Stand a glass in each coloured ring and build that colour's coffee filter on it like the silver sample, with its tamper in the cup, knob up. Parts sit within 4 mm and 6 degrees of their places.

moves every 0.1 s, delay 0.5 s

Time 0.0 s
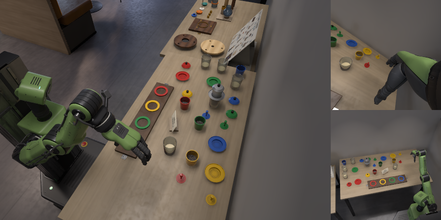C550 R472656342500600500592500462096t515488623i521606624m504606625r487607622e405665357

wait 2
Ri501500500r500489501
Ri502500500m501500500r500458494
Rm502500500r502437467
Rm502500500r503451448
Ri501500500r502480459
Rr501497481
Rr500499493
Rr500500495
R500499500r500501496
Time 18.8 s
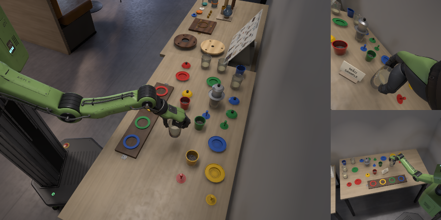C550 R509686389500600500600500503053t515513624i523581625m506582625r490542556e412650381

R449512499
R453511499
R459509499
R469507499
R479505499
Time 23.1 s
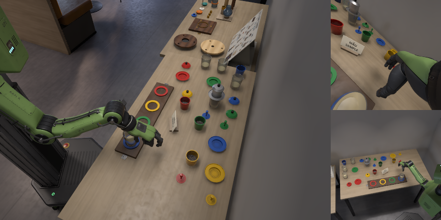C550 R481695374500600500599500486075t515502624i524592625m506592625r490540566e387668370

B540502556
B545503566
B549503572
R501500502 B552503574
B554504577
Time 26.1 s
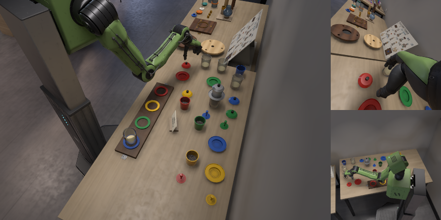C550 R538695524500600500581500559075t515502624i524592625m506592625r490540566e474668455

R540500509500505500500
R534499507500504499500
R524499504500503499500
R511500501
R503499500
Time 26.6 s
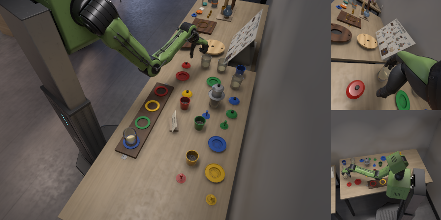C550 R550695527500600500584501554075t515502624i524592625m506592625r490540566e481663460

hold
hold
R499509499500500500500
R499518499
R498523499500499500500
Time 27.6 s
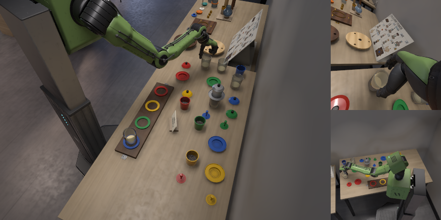C550 R563700529500600500587500549075t515502624i524592625m506592625r490540566e490655466

R499501500500500500500t501504500i500498500m500498500
Rt501509499i499495500m500495499r500500497
Rt501514499i499494500m500493499
R500500500r500500497
Rt500515498i499492499m500492498r500500497
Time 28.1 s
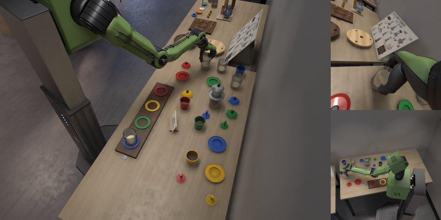C550 R563706530500600500586500550055t515511625i524581625m506581626r490540566e489656466

hold
Rr500500497
Rr500501497
hold
hold
R500492500m500493499r500501498
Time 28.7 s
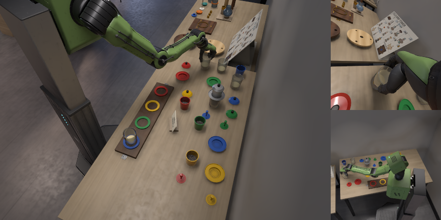C550 R563706529500600500586500550053t515512624i524580626m506581625r490540562e489656466

R499484500
R494478499
R487476497
R479479496500499500500
R470486494500497500500
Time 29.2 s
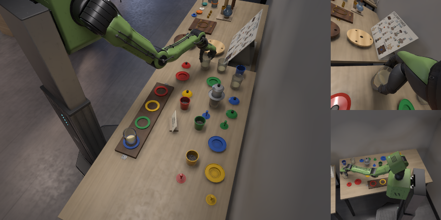C550 R563706529500600500586500550053t515512624i524579625m506580625r490541558e489656466

R461492493500495500500
R456495491500493500500
R453497491500492500500
R453499491500492501500
R458500492500493501500
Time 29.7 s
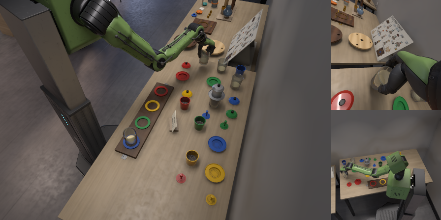C550 R558696528500600500586500551053t515512624i524579625m506580625r490542556e486659463

R464501494500493501500
R473503496499494500500
R482504497499496500500
R491503499500498500500
hold
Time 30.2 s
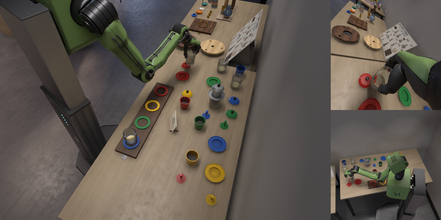C550 R535694523501600500579499561053t515512624i524579625m506580625r490542556e471669454

R499500501500500501500
hold
R500499500
B499500499
B491500493
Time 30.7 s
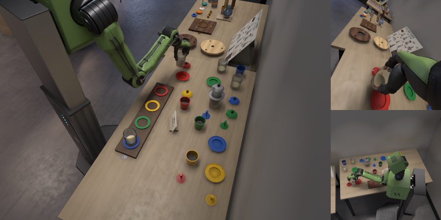C550 R522695520501600500574499568053t515512624i524579625m506580625r490542556e462673450

B477500481
B462501469
R497496495 B451502460
R497497496 B446502456
B448502459
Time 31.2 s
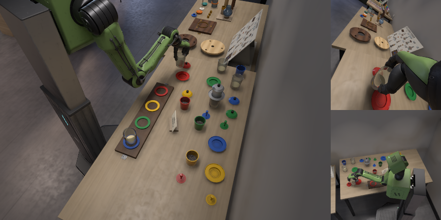C550 R522695521500600500574500567053t515512624i524579625m506580625r490542556e462673450

R500500502500500500500 B455501465
B468501474
B484500486
R502501502
hold
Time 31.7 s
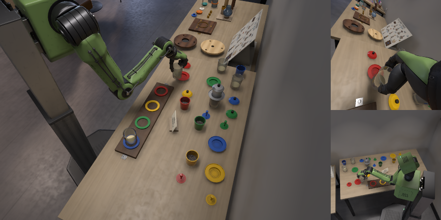C550 R515695490500600500582500558053t515512624i524579625m506580625r490542556e446673428

R502501502
hold
hold
hold
hold
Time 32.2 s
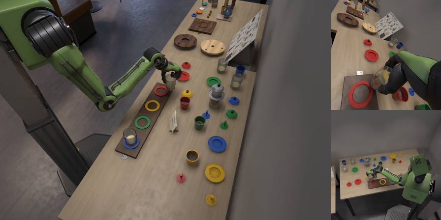C550 R507695470500600500586500551053t515512624i524579625m506580625r490542556e434673414

hold
hold
R491499499500498500500
R483500500500496500500
R476502500500495500500
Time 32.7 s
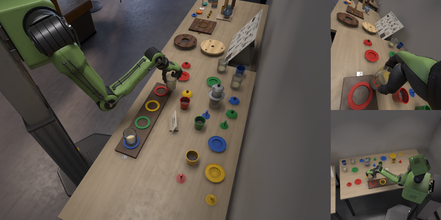C550 R507695471500600500586500551053t515512624i524579625m506580625r490542556e434673415

R472502500500494500500
R474501500500494500500
R480500500500495500500
R489500500
R496500501
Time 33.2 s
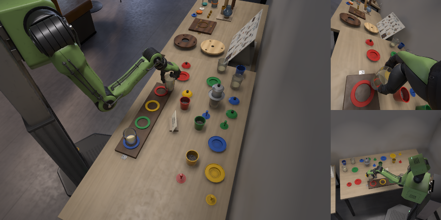C550 R504695471500600500584500554053t515512624i524579625m506580625r490542556e431673414

hold
hold
R500507500
R500514501
R501515500
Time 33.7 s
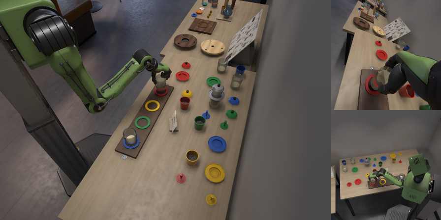C550 R493696471500600500579500561053t515512624i524579625m506580625r490542556e421675413

R500511500
R500506500
hold
hold
Rt501511499i500495499m500494499r500501500
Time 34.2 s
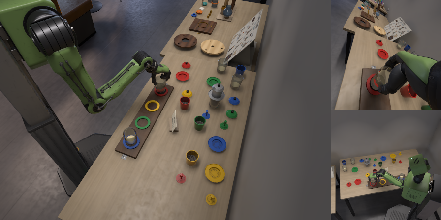C550 R493699471500600500579500561053t515512624i524579625m506580625r490542556e421675413

Rt500504500i500498500m500498500r500501500
Rt500499500i500501500m500501500r500499500
R500498500t500498500i500502500m500502500r500499500
R500489500t500497500i500503500m500503500
R501480500t500496500i500504500m500504500
R505474502t500491500i500510500m500509500r500499504
R513473505500501500500r500499505
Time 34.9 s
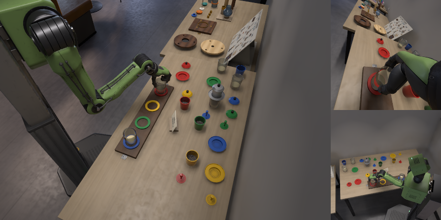C550 R493702471500600500579500561054t514511624i524580625m506581626r490543556e420676412

R526482509500503500500t501496500r500499505
R537493512500505500500r500499506
R541501514500505500500
R540505513500505500500m501500500
R530508510r500500501
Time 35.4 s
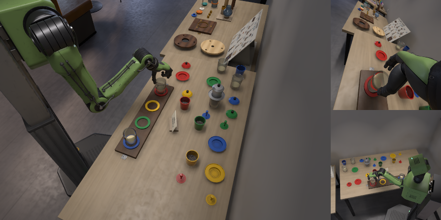C550 R495693471500600500580500561070t514503624i524589625m506589626r490541559e423675414

R519510506500502500500
R509508502
hold
hold
hold
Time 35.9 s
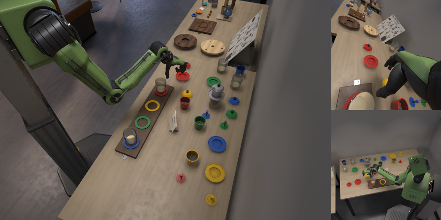C550 R514691478500600500584500554075t515501624i524592625m506592625r490540565e440670421

B504500504
B515500515
B531501530
R502502504 B545502544
B553503551
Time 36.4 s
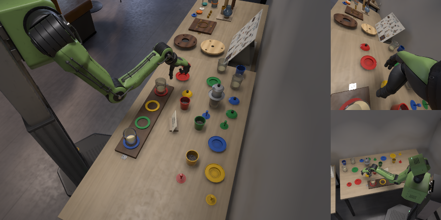C550 R517694479500600500585500553075t515501624i524592625m507592625r490540566e443668423

B556503552
B552502548
B542502538
B527501527
B512500510
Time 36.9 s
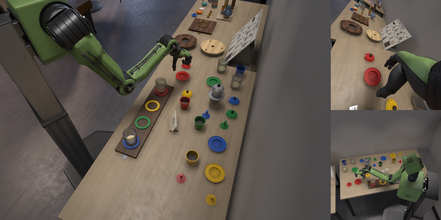C550 R523694502500600500579500561075t515501624i524592625m507592625r490540566e452669435

R498498496 B505500492
B507500477
R501499499 B513500462
R503502502 B520499450
R502502502500500500500 B525499439
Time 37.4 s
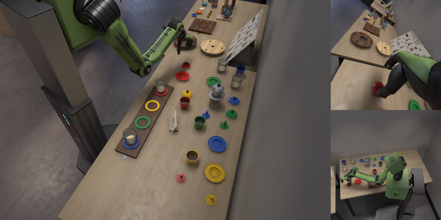C550 R528695538499600499570501572075t515501624i524592625m507592625r490540566e469668464

B528499433
R500499499 B529498428
B529498426
B528498430
R500500500 B526499437
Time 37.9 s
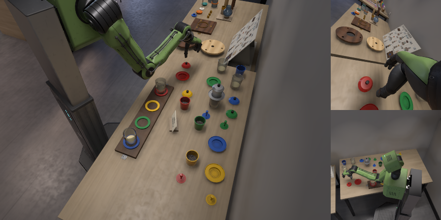C550 R542694525500600500578500562075t515501624i524592625m507592625r490540566e474669461

B522499445
B517499456
B512500470
R499499500 B506500486
R499500502
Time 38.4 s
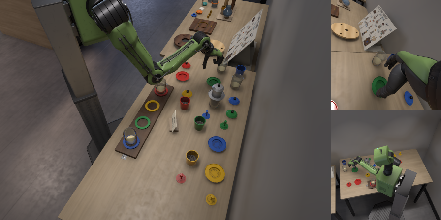C550 R567694496500600500592500540075t515501624i524592625m507592625r490540566e484669452

hold
hold
hold
hold
R508500501500501500500
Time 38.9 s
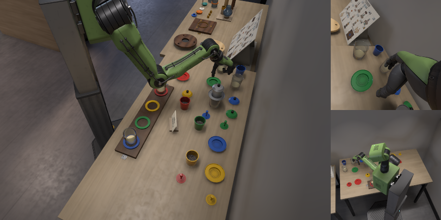C550 R576694481500600500596500529075t515501624i524592625m507592625r490540566e489669446

R517500501500502500500
R529501501500503500500
R537502501500503500500
R540501502500503500500
R538500501500503500500
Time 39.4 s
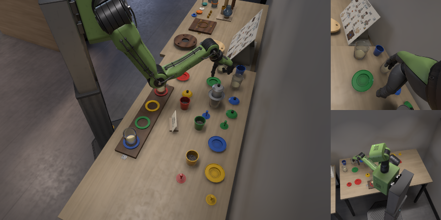C550 R576694481500600500596500529075t515501624i524592625m507592625r490540566e489669446

R530500500500502499500
R521500500500501499500
R510500500
hold
R500500500
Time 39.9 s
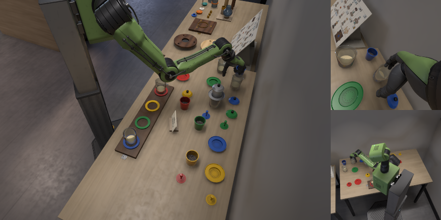C550 R593695483499600500597501524075t515501624i524592625m507592625r490540566e501661449

hold
R500501500
R501509501
R502517501
R502521502
R501522501500499500500t500504500i500495500m500496500
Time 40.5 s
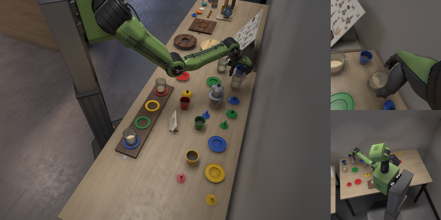C550 R601695483500600500597500522075t515501624i524592625m507592625r490540566e509655450

R500517500t500512500i500488500m500488500
R500510500t500512500i500488500m500488500
R500505500t500511500i500494500m500493500
Rt500499500i499500500m500499500
Rt500504500i499498500m500498499
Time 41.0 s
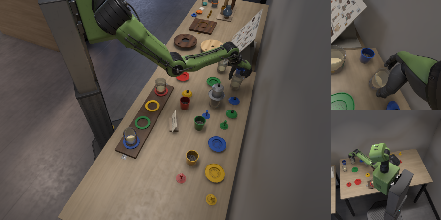C550 R601702483500600500597500523075t515501624i524591625m507591625r490540566e509655451

Rt500510500i499495500m500495499r500500497
Rt501514499i500493500m500493499
Rr500500497
Rt501514498i500492499m499492499r500500497
hold
Rr500500497
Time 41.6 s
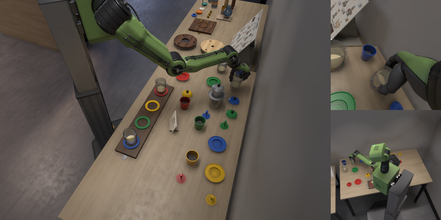C550 R602706483500600500597500523056t515511625i523581625m507581625r490540566e510655451

Rr500501497
hold
hold
R500493500r500501498
R499485500
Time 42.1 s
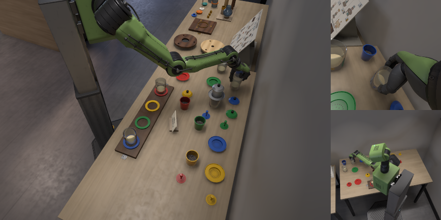C550 R601706483500600500597500523053t515512624i524579625m506580625r490540561e509655451

R495477500
R488474500r500501499
R478476501500499500500
R469481501500498500500
R461486501500496500500
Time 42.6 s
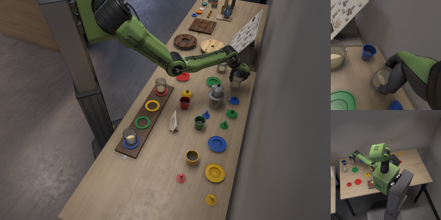C550 R601705483500600500597500523053t515511624i524579625m506579625r490541557e509655451

R456487502500495500500
R453488502500495500500
R454488502500495501500
R459490501500495501500
R465492502500495501500
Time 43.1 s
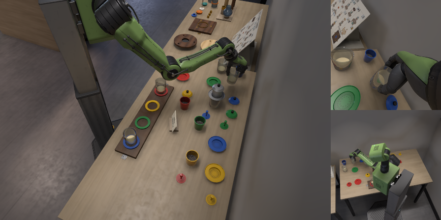C550 R593694483500600500597500525053t515512624i524579625m506579625r490543556e503660449

R473494502500496501500
R482495501500497500500
R491498501
hold
R500499501500500501500
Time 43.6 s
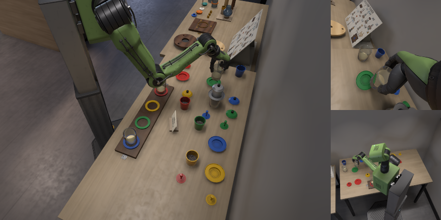C550 R569687483501600500594499533053t515512624i524579625m506579625r490543556e486670447

hold
hold
R500500500
Rt500515498i499493499m501494498 B494500496
B485500489
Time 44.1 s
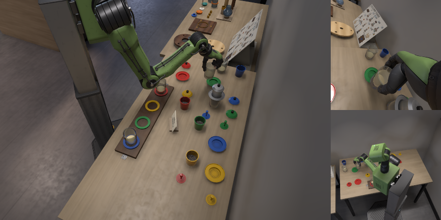C550 R561686483501600500593499537053t515512624i524579625m506579625r490543556e479672448

B473500482
B463501475
R497497498 B453501469
B446502464
B440502461
